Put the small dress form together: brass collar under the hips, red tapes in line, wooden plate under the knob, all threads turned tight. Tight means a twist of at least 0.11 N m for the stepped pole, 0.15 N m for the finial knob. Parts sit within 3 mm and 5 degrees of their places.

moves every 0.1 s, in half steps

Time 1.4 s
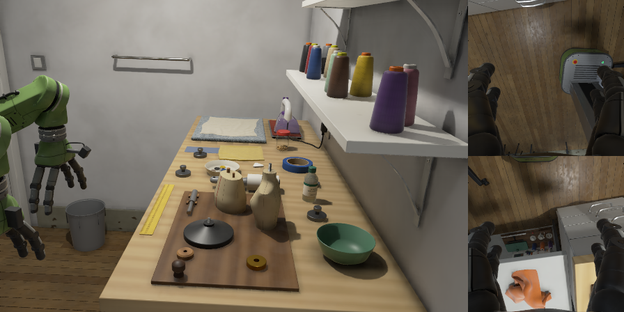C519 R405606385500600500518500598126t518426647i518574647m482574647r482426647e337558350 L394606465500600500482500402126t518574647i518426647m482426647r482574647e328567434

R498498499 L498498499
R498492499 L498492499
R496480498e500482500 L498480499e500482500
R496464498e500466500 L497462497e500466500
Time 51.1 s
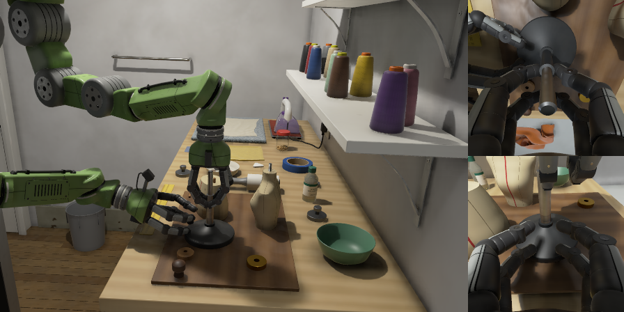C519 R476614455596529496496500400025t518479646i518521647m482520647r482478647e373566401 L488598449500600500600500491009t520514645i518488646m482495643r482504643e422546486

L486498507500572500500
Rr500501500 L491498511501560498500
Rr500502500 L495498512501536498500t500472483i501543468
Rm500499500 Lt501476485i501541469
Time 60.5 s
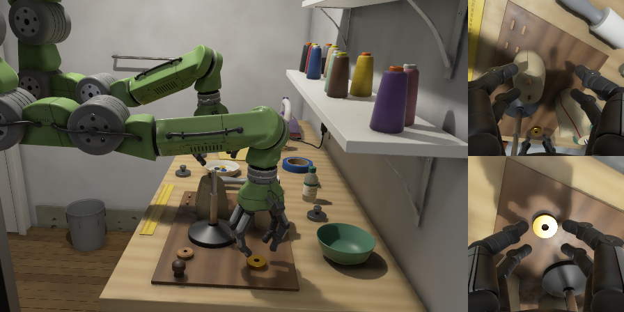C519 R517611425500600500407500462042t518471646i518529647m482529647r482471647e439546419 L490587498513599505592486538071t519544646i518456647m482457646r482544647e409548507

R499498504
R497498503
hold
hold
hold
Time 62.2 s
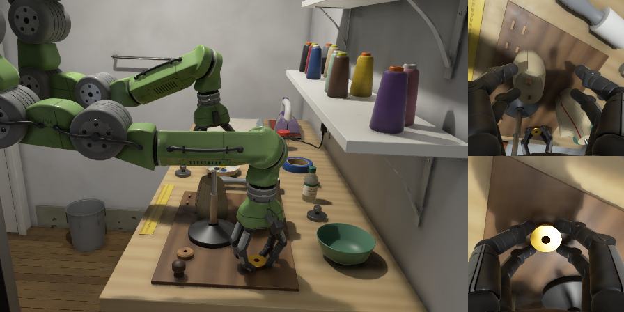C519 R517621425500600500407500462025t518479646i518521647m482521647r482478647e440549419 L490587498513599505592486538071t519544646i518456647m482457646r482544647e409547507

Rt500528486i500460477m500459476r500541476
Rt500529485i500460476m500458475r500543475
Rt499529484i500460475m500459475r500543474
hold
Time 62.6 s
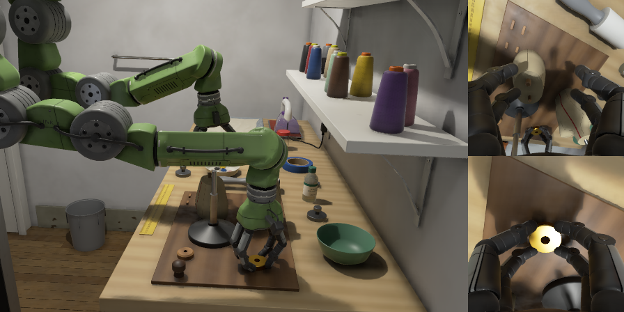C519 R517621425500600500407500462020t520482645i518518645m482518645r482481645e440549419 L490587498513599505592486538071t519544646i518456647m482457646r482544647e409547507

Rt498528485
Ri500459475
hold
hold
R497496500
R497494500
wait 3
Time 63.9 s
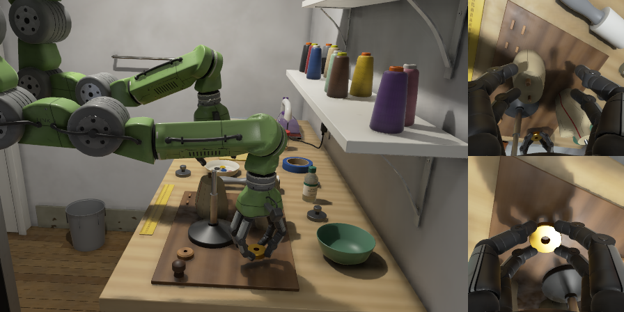C519 R516612427500600500407500464020t520482645i518518645m482518645r482481645e438546420 L490587498513599505592486538071t519544646i518456647m482457646r482544647e409547507

R466396550503512503500
R464392553503514503500
R463392555503516500500
R459394557503516500500
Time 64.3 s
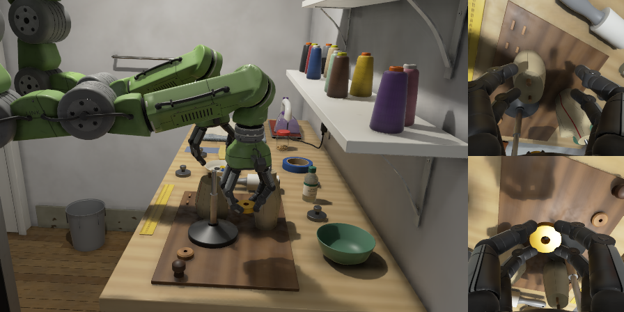C519 R509590438501600502404501473020t520482645i518518645m482518645r482481645e433540423 L490587498513599505592486538071t519544646i518456647m482457646r482544647e409547507

R450402560503516500500
R441414563500514500500
R432444561497514503500e467480522
R433474553495512506500e471498520
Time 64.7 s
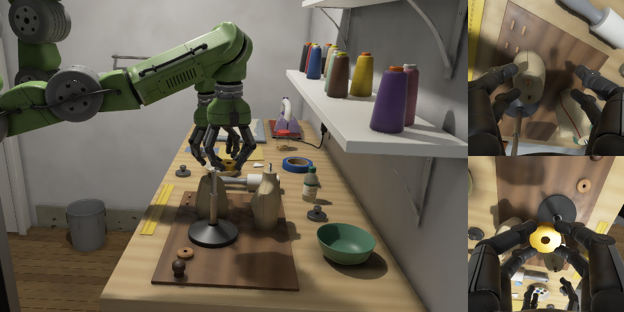C519 R499574449503600503402503482020t520482645i518518645m482518645r482481645e425533427 L490587498513599505592486538071t519544646i518456647m482457646r482544647e409547507

R451504535495508506500e483514514 Le503500500
R475520518
R491518505
R497508500i501459475m501459475r501542474
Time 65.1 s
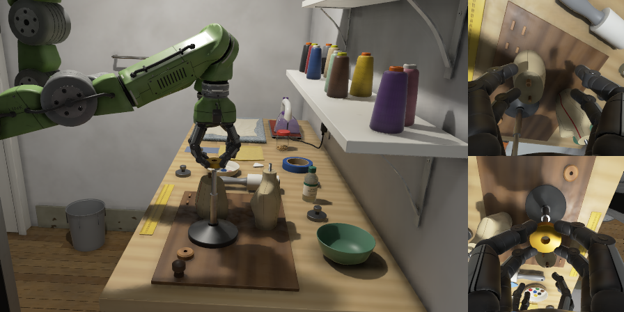C519 R491575455500600500401500487020t520482645i518518645m482518645r482481645e422537429 L490587498513599505592486538071t519544646i518456647m482457646r482544647e409547507

Ri501459475m501459475r501542474
R496498499i501459475m501459475r501542474
Ri501459475m501459475r501542474
R496502499i501459475m501459475r501542474
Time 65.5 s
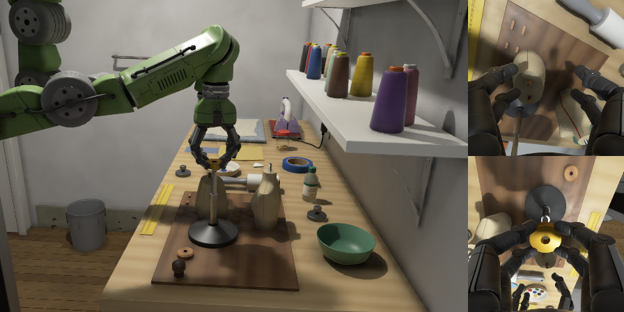C519 R491576455500600500401500487020t520482645i518518645m482518645r482481645e422537429 L490587498513599505592486538071t519544646i518456647m482457646r482544647e409547507

R498506499i502459475m502459475r502542474
R498508499499500502500i502459475m502459475r502542474
R498508499i502459475m502459475r502542474
R497508500i502459475m502459475r502542474
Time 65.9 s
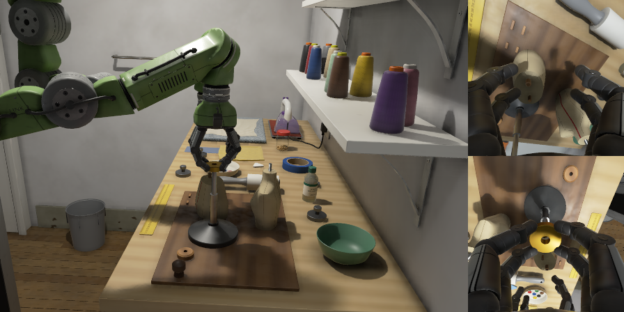C519 R491577455499600500401499487020t520482645i518518645m482518645r482481645e422538429 L490587498513599505592486538071t519544646i518456647m482457646r482544647e409547507

R497508500i502459475m502459475r502542474
R496508499i502459475m502459475r502542474
R496508499i502459475m502459475r502542474
Ri502459475m502459475r502542474
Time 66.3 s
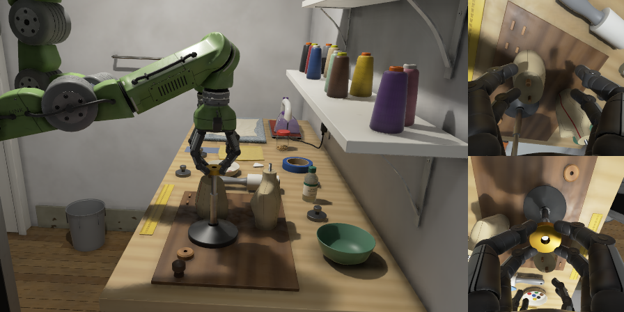C519 R491579455499600500401499487020t520482645i518518645m482518645r482481645e422539429 L490587498513599505592486538071t519544646i518456647m482457646r482544647e409547507

Ri502459475m502459475r502542474
Ri502459475m502459475r502542474
Ri502459475m502459475r502542474
R497502497i502459475m502459475r502542474
R497516497i502459475m502459475r502542474
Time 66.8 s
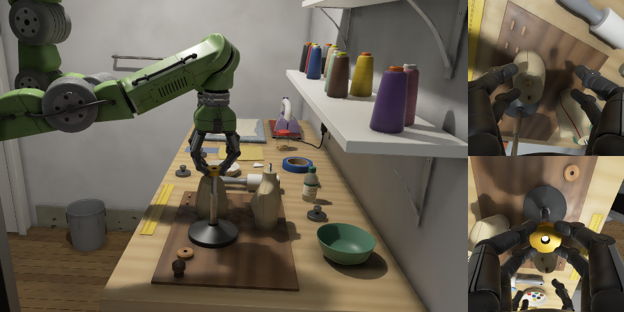C519 R491580455499600500401499487020t520482645i518518645m482518645r482481645e422539429 L490587498513599505592486538071t519544646i518456647m482457646r482544647e409547507

R497532497i502460475m502459475r502542474
R498544499i502460475m502459475r502542474
R498548499t498528485i502460475m502459475r502542474
R497542497i502459475m502459475r502542474
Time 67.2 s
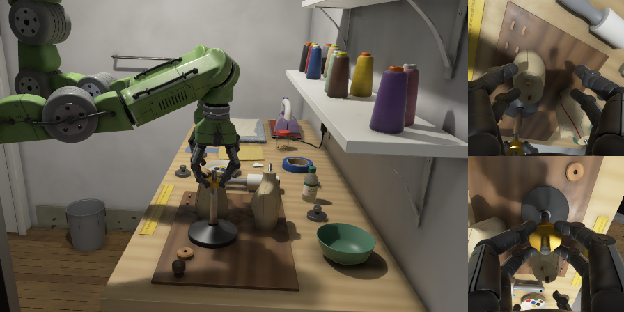C519 R491589455499600499401499487020t520482645i518518645m482518645r482481645e422545429 L490587498513599505592486538071t519544646i518456647m482457646r482544647e409547507

R497532497t499522490i502468483m502468483r502534483
R497518497t499508497i501488496m501488496r501513496
Rt500499500i500501500m500500501r500500501
Rt500499500m500501500r500499500
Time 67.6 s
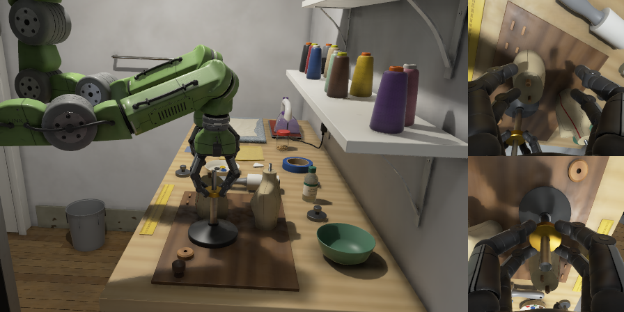C519 R491593455499600500401499487023t520481645i518519645m482519646r482479646e421548429 L490587498513599505592486538071t519544646i518456647m482457646r482544647e409547507

Rt500499500i500501500m500501500r500499500
Rt500499500i500501500m500501499r500499499
Rt500494500i500506500m500506500r500495500
Rt499492501i500509501m500508500r500494500
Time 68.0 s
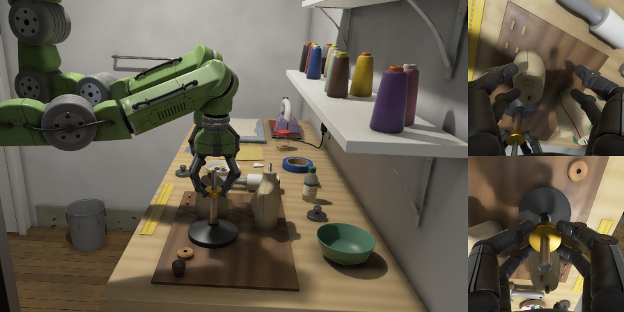C519 R491593455499600500401499487028t520477645i518522645m482522646r482476646e421548429 L490587498513599505592486538071t519544646i518456647m482457646r482544647e409547507

Rt499493501m500509501r500493501
Rt499497501i500504501m500504501r500497501
hold
hold
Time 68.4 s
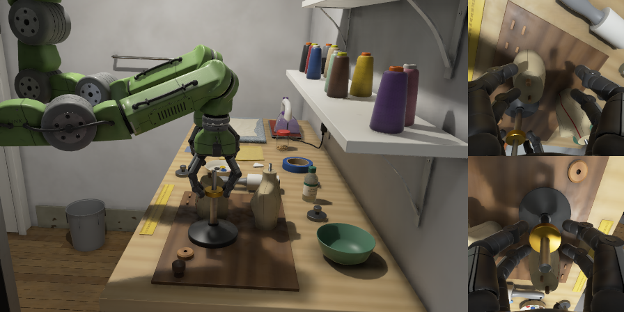C519 R491593455499600500401499487042t519471646i518529647m482530647r482470647e421548429 L490587498513599505592486538071t519544646i518456647m482457646r482544647e409547507

R497474500 L495504488t500502500i500498500m500497500r500502500
R498452499 L491508477i500497500r500503500
R498442493500502497500 L487512469500498500500t500504500i500495500m500495500r500504500
R498450480500504500500 L488512464t500502500i500498500m500498500r500502500
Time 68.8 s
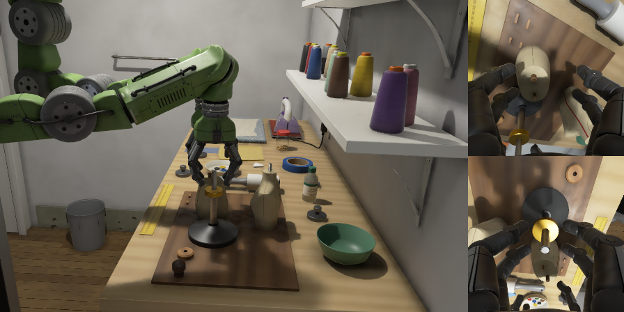C519 R491584454500600500401500488042t519471646i518529647m482529647r482471647e421544429 L489589493513599506591486538078t519547646i518453647m482453646r482547647e408548505

R501476452500510500500 L486512463t500505500i500495500m500495500r500505500
R504510423501520498500t500502500i500497500m500497500r500503500 L488512464t500502500i500498500m500498500r500502500
R492540403501532498500t500503500i500494499m500494499r500506499 L488512467t500505500i500495500m500495500r500505500
R480556393500540500500t500511497i500484495m500483495r500517495 L490510471
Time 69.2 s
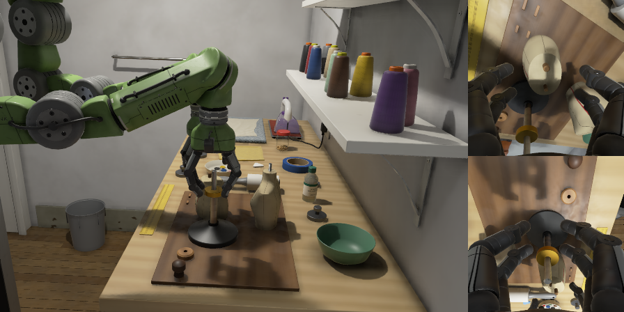C519 R491588437501600501400501506035t519474646i518525646m482525646r482475646e419546423 L487592486513599506591486538086t519551646i518449647m482449646r482551647e407549503

R467566395499546502500t500502499i500497499m500496499r500504499 L492506481
R462566404499546502500t500498501i500504501m500504501r500496501
R464554427499538502500
R474536450497528500500 L497498503
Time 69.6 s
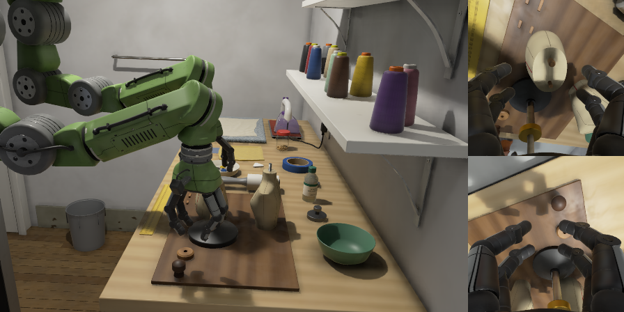C519 R484600419500600501406500535035t519474647i518525646m482525646r482475646e410556416 L486592484513599506591486538089t519553646i518447647m482447646r482552647e406549502

R486518476
L497498503500498500500
hold
R499498502500500500500
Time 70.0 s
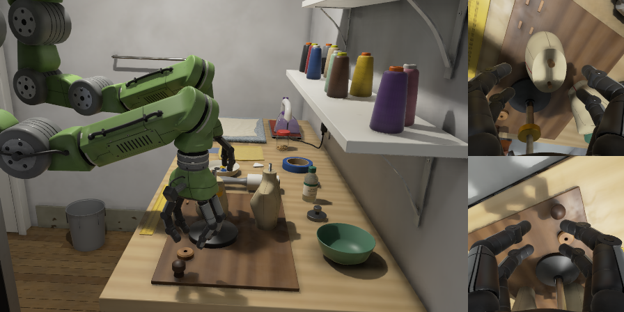C519 R483602417500600500408500538036t519474647i518526646m482526646r482474646e408557415 L486592484513599506591486539089t519553646i518447647m482447646r482552647e406549502

R497498500 L497500500
hold
hold
R497500500
hold
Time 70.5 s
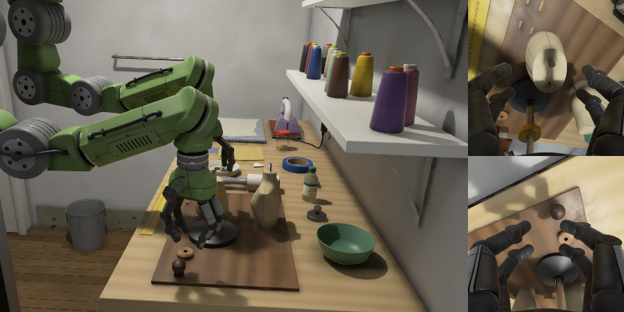C519 R483602416500600500408500538036t519474647i518526646m482526646r482474646e408558415 L486593484513599506591486539089t519553646i518447647m482447646r482552647e406549502

hold
hold
L499514502e499498502
L502530501
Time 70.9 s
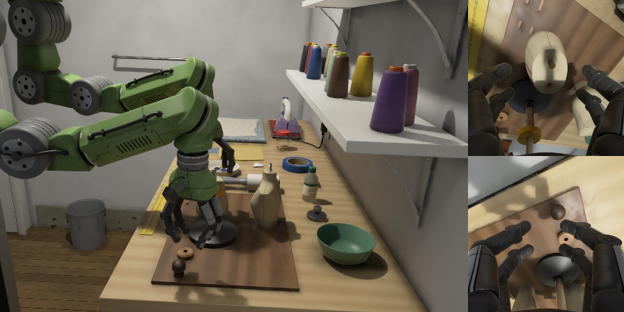C519 R483602416500600500408500538036t519474647i518526646m482526646r482474646e408557415 L486595484513599506591486539090t519553646i518447647m482447646r482552647e406549503

L503542503
L505546504
L503548505
L503548505
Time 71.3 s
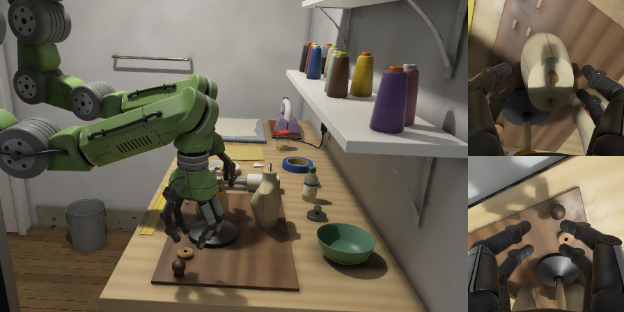C519 R483602416500600500408500538036t519474647i518526646m482526646r482474646e408557415 L487605485512599506591486539090t519553646i518447647m482447646r482552647e406553503

L503542503
L503534503
L500520503
hold
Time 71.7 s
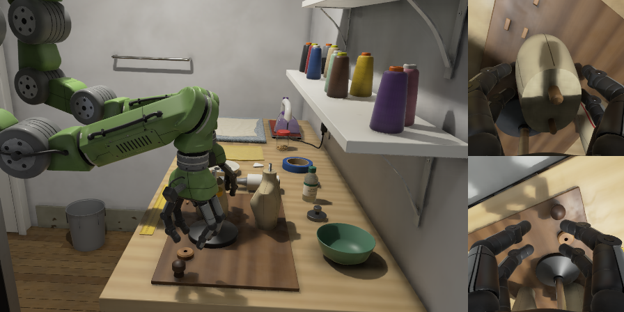C519 R483602416500600500408500538036t519474647i518526646m482526646r482474646e408557415 L488611486512599506591486539090t519553646i518447647m482447646r482552647e406556503

hold
Lt500493500i500503500m500504500r500497500
Lt500488500i500508500m500509500r500492500
Lt500486500i500512500m500513500r500488500
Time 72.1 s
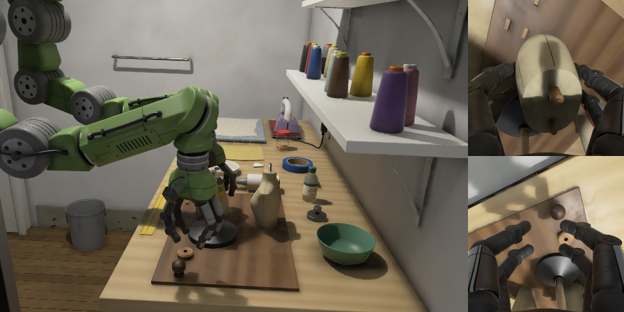C519 R483602416500600500408500538036t519474647i518526646m482526646r482474646e408557415 L488611486513599506591486539076t519544646i518452647m482453646r482548647e406556503

Lt500492500i500512500m500511500r500488500
Lt500507500i500505500m500501500r500495500
Li500501500m500502500r500499500
Lt500491499i500521497m500522497r500479497
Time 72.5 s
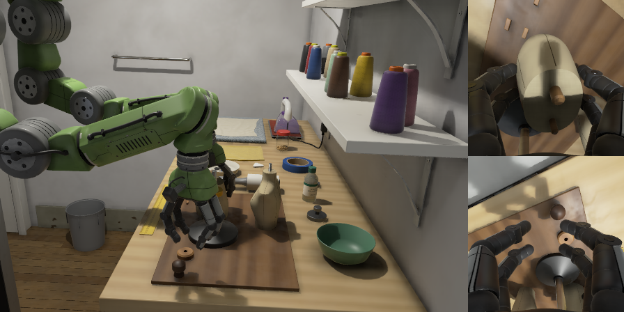C519 R483602416500600500408500538036t519474647i518526646m482526646r482474646e408557415 L488611486513599506591486539075t519547647i518456647m482456646r482543647e406556503

Lt500473496i500541490m500541490r500459489
Lt500464491i500552480m500552480r500447479
Lt499467492i500550481m500550481
Lt499470493i500547483m500547483r500450482
Lt499472494i500544485m500545485r500453484
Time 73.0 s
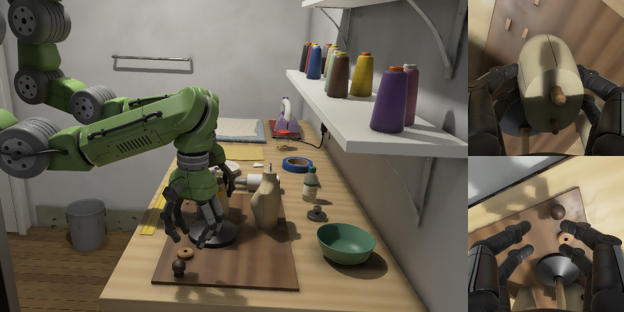C519 R483602416500600500408500538036t519474647i518526646m482526646r482474646e408557415 L488611486512599506591486539066t519542646i518460646m482460646r482542646e406556503

Lt500474495i500542487m500542487r500455486
Lt500475495i500540487m500541487r500457486
Lt500476495i500540488m500540488r500458487
L497496500t500477496i500539489r500458488
L498478499498502499500m500539489r500459488
L501454496501504498500r500458488
L508422491503510500500
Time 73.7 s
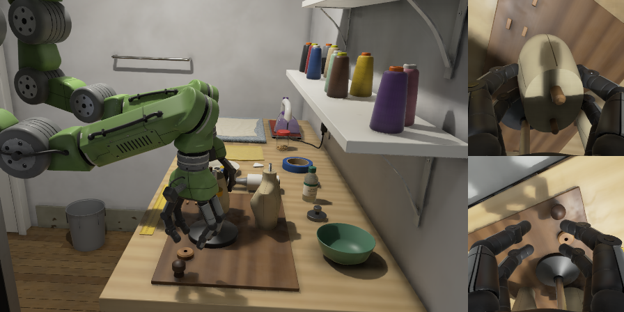C519 R483602417500600500408500538036t519474647i518526646m482526646r482474646e408557415 L489605485513599506592486537066t519542646i518460647m482460646r482542646e406554503

L514398480504518498500
L516382474504526498500
L516378471503528497500
L514378467501532496500
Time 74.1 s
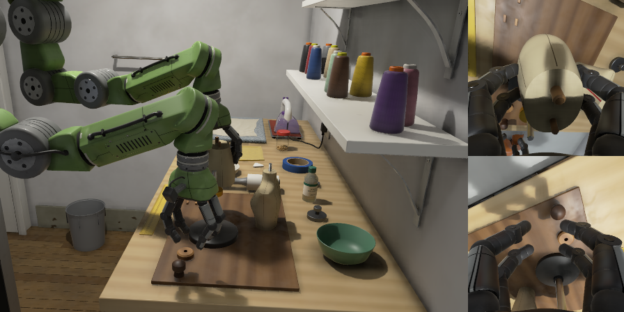C519 R483602416500600500408500538036t519474647i518526646m482526646r482474646e408557415 L492581479516599505597483519066t519542646i518460647m482460646r482542646e412544500

L510382459498534496500
L503402443498538499500
L496430427497542503500
L487464415498544506500
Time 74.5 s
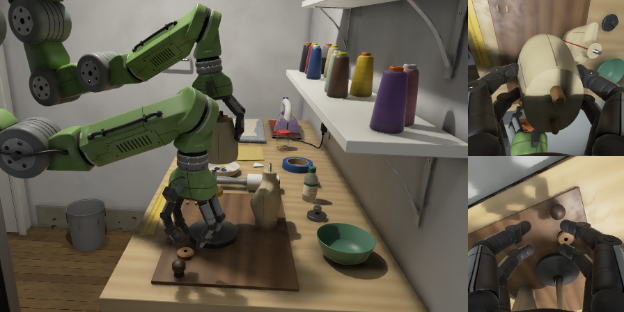C519 R483602417500600500408500538036t519474647i518526646m482526646r482474646e408557415 L493563466516599499598484491066t519542646i518460647m482460646r482542646e416532495

L483492414499542507500
L486516442501528506500
L492524472500514503500
L495518493
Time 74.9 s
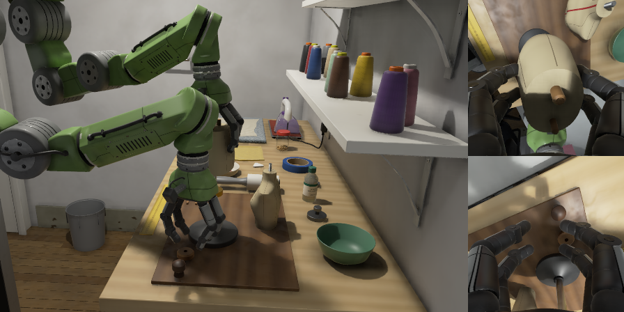C519 R483602416500600500408500538036t519474647i518526646m482526646r482474646e408557415 L491566455512599497596487474066t519542646i518460647m482460646r482542646e418531489

R496498505 L496506502
hold
hold
hold
